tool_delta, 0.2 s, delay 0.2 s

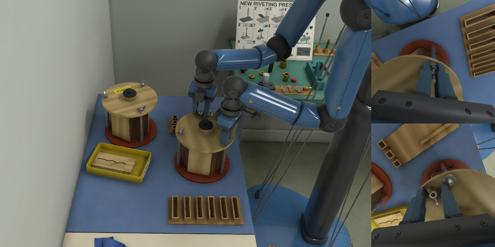R 107 963 1215, 0 100 0, 94 0 -34, 32. L 190 964 1065, -1 100 0, -49 0 -87, 13. Base. Camera 1149, 3 64 76, 100 -5 0

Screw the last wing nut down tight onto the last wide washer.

R500501499500500500468 L502500500500501500487 B500500500
